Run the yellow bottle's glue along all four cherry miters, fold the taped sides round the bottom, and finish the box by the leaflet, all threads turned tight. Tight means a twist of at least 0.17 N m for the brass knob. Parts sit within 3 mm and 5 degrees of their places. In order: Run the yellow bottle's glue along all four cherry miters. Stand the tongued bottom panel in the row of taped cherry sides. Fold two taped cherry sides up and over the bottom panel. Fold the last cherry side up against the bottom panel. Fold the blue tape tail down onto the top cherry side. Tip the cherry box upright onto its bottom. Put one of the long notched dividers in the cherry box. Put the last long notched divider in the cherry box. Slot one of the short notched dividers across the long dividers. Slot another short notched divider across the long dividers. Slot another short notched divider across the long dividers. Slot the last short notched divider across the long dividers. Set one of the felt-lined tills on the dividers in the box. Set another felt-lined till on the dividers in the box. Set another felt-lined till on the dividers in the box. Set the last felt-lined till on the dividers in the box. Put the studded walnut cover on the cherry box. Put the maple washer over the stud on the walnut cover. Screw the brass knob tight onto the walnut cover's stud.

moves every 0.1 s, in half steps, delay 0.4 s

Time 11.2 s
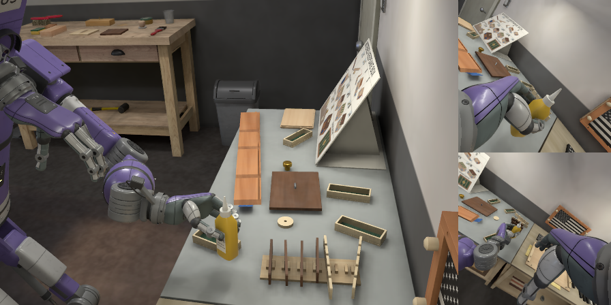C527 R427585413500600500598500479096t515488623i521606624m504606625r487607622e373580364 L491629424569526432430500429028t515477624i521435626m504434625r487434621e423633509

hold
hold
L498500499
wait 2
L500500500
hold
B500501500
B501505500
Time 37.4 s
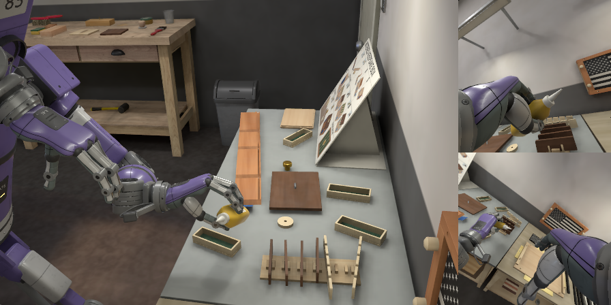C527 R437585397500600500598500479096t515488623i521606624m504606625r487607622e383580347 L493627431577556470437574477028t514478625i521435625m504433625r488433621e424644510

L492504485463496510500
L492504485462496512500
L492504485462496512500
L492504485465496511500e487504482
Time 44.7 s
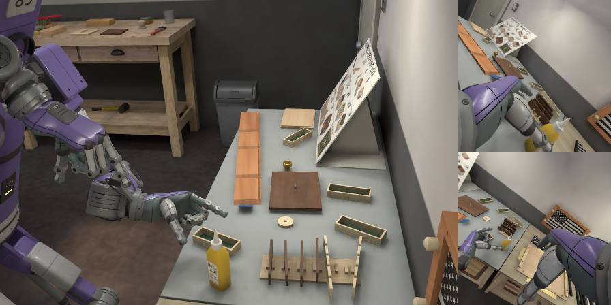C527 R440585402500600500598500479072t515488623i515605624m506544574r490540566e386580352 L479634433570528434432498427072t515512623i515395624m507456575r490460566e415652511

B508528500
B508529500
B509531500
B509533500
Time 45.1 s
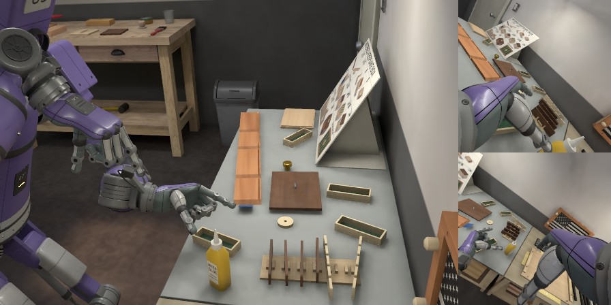C527 R444585411500600500598500479072t515488623i515605624m506544574r490540566e390580360 L483634441570528434432498427072t515512623i515395624m507456575r490460566e420652519

B510535501
B510536501
B510537500
B511539500
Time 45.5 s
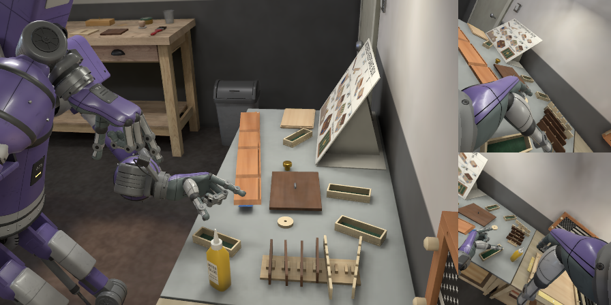C527 R450585422500600500598500479072t515488623i515605624m506544574r490540566e396580372 L490634453570528434432498427072t515512623i515395624m507456575r490460566e426652531

B511540500
B512541500
B511541500
B512541500
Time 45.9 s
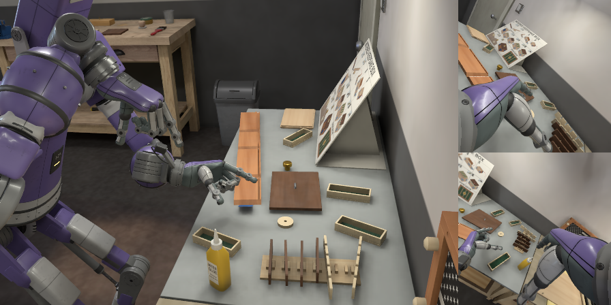C527 R458585437500600500598500479072t515488623i515605624m506544574r490540566e404580386 L497634467570528434432498427072t515512623i515395624m507456575r490460566e433652545

B512541500
B512542500
B511542500
B511541500
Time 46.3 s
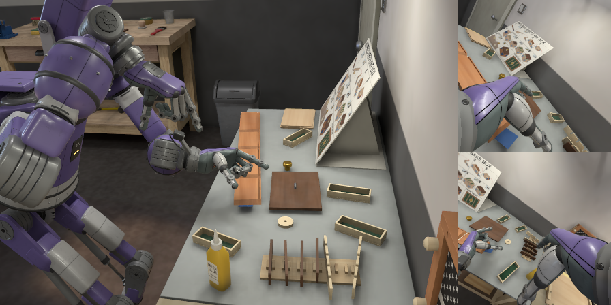C527 R467585453500600500598500479072t515488623i515605624m506544574r490540566e412580401 L506634483570528434432498427072t515512623i515395624m507456575r490460566e441652560

B511540500
B511540501
B511539501
B511538500
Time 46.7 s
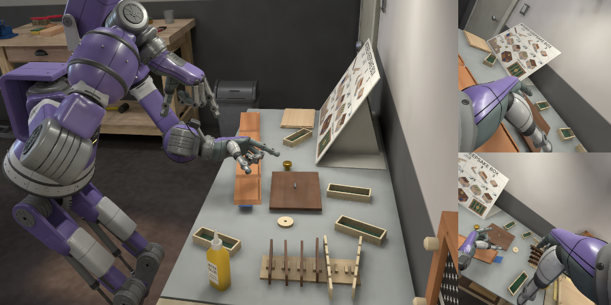C527 R475585469500600500598500479072t515488623i515605624m506544574r490540566e420580418 L514634499570528434432498427072t515512623i515395624m507456575r490460566e450652576

B511537500
B510535500
B509534500
B509533500
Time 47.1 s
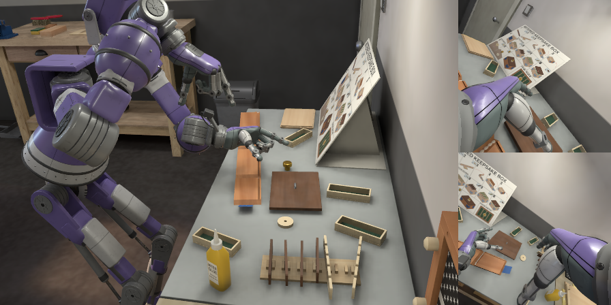C527 R483585484500600500598500479072t515488623i515605624m506544574r490540566e429580433 L522634515570528434432498426072t515512623i515395624m507456575r490460566e458652592

B509530500
B508529500
B507527500
B507525500
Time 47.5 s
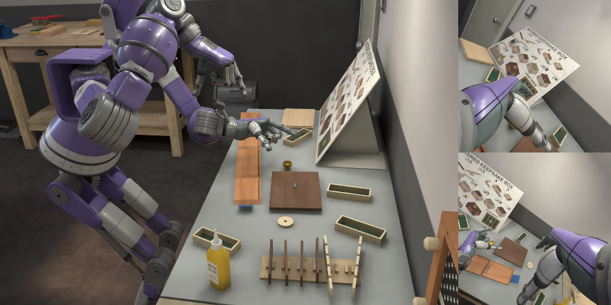C527 R490585498500600500598500479072t515488623i515605624m506544574r490540566e436580447 L529634528570528434432498427072t515512623i515395624m507456575r490460566e465652606

B507523500
B506520500
B505517500
B504515500
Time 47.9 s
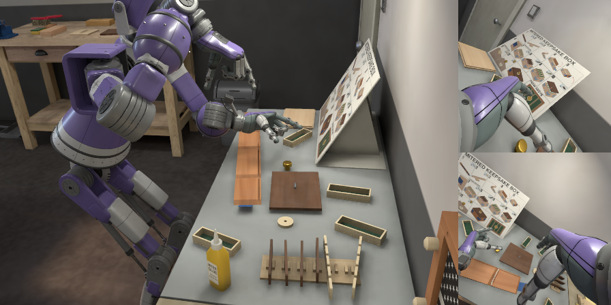C527 R496585509500600500598500479072t515488623i515605624m506544574r490540566e442580458 L535634540570528434432498427072t515512623i515395624m507456575r490460566e471652617

B503513500
B503511500
B502508500
B501505500
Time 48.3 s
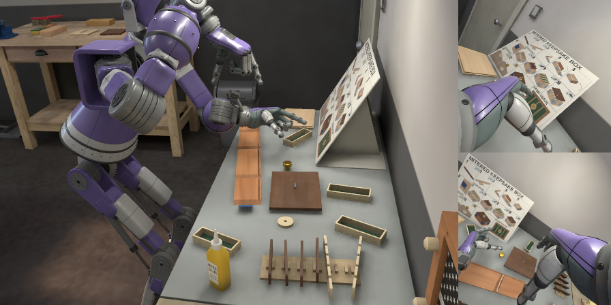C527 R500585517500600500598500479072t515488623i515605624m506544574r490540566e447580468 L540634548570528434432498427072t515512623i515395624m507456575r490460566e476652627

hold
hold
hold
hold
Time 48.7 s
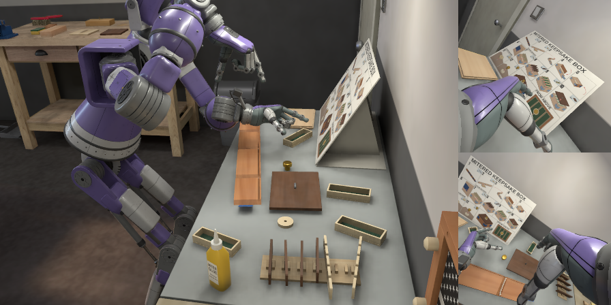C527 R502585520500600500598500479072t515488623i515605624m506544574r490540566e449580471 L541634551570528434432498427072t515512623i515395624m507456575r490460566e478652630

hold
hold
hold
R502502505504500502500
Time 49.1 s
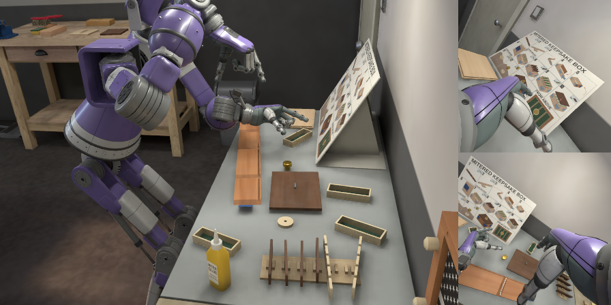C527 R502585520500600500598500479072t515488623i515605624m506544574r490540566e449580471 L541634551570528434432498427072t515512623i515395624m507456575r490460566e478652630

R504506518510500503500
R507512530516500504500e504504500
R508516542524500506500e507502504
R507520553531500509500e509504505
R506522566538502513500e513510505
R504522579545504518500e517510506
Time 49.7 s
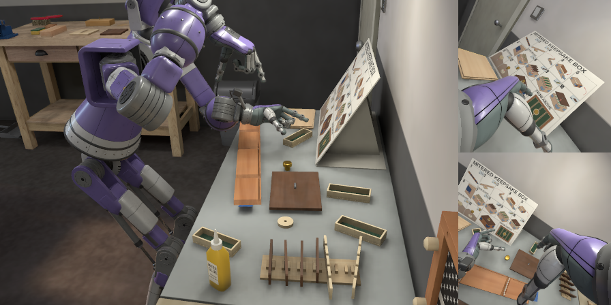C527 R503586523499600504598502479072t515488623i515605624m506544574r490540566e450580471 L541634551570528434432498427072t515512623i515395624m507456575r490460566e478652630

R502520589552508525500e519512507
R497518597560512533500e523514512
R493512605565516540500e525518513
R491502605567520548500e526518516
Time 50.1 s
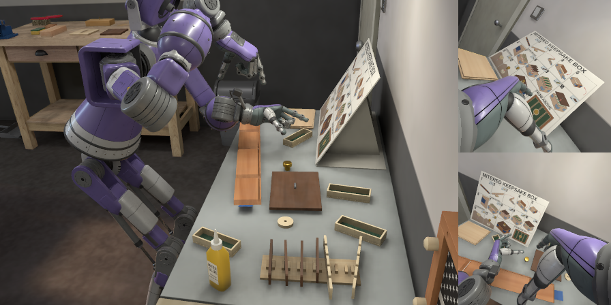C527 R503590536491596528597515480072t515488623i515605624m506544574r490540566e452581472 L541634551570528434432498427072t515512623i515395624m507456575r490460566e478652630

R488496611570526561500e528520516
R491486605569530571500e526520516
R497478602571534584500e527526518
R506470593568536596500e527528518
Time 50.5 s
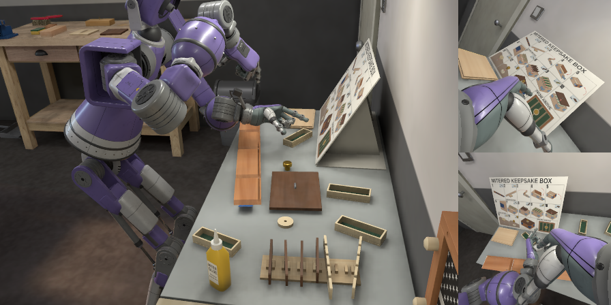C527 R502592559473570566587547485072t515488623i515605624m506544574r490540566e456584475 L541634551570528434432498426072t515512623i515395624m507456575r490460566e478652630

R519468586565540610500e529530522
R534472574562540620500e527532523
R549480566557540633500e527534525
R565496554552540639500e525532526
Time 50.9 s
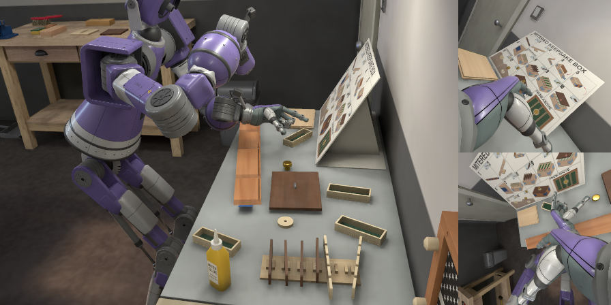C527 R500587582469512594546589504072t515488623i515605624m506544574r490540566e462589478 L541634551570528434432498426072t515512623i515395624m507456575r490460566e478652630

R576516548549538649500e526536529
R585524539547536648500e526530532
R594508532548538639500
R597476525547540619500
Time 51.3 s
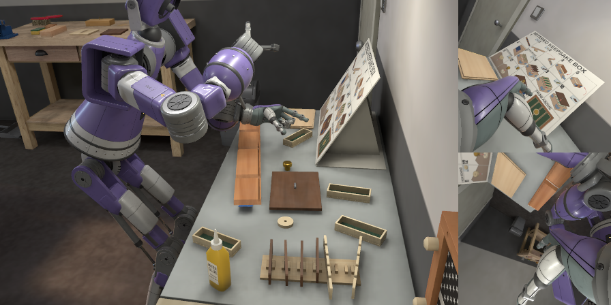C527 R509579597513461591466585541072t515488623i515605624m506544574r490540566e469595484 L541634551570528434432498426072t515512623i515395624m507456575r490460566e478652630

R592458518546540603500
R586456513547540596500
R577470508545540591500
R567484505544538585500e531466536
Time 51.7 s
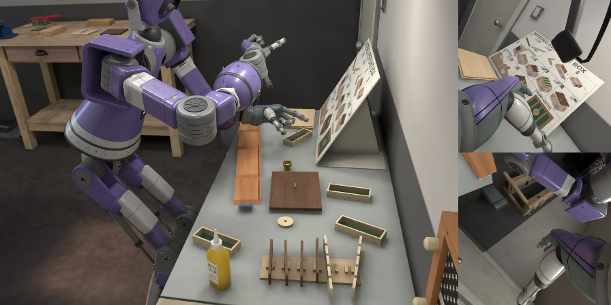C527 R530582604571480568432505573072t515488623i515605624m506544574r490540566e475600490 L541634551570528434432498426072t515512623i515395624m507456575r490460566e478652630

R556496504542540585500e530462538
R545506501541540582500e526460536
R530516499538542576500e524460537
R520520497534542569500e520460535
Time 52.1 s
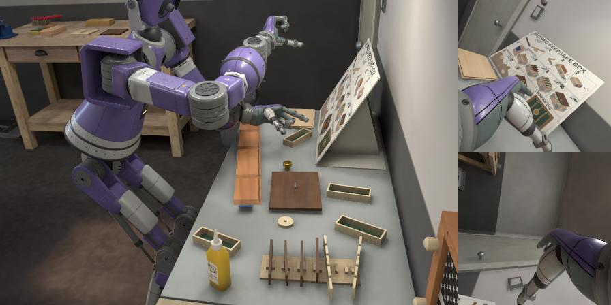C527 R548577606587521544474444578072t515488623i515605624m506544574r490540566e482594498 L541634551570528435432498426072t515512623i515395624m507456575r490460566e478652630

R512526495530544565500e519462537
R502530492526544558500e516464535
R495538493521546556500e515466537
R488558492515544555500e514472539
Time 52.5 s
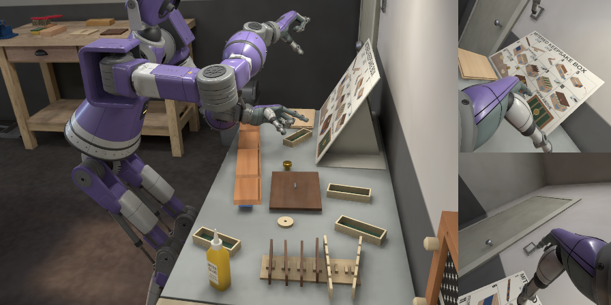C527 R556581606575559531535426558072t515488623i515605624m506544574r490540566e488586506 L541634551570528434432498426072t515512623i515395624m507456575r490460566e478652630

R484586492507544556500e515482541
R479602489498544555500e514484543
R472604488493542553500e513488545
R470588484491536543500e510494537
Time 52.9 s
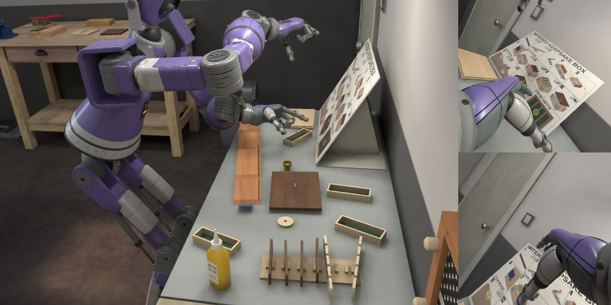C527 R555589604552582523578443527072t515488623i515605624m506544574r490540566e491578513 L541634551570528434432498426072t515512623i515395624m507456575r490460566e478652630

R470572484491532536500e509498531
R472558484490528529500e508500529
R475540487491522522500e505494525
R481530488492516516500e502494517
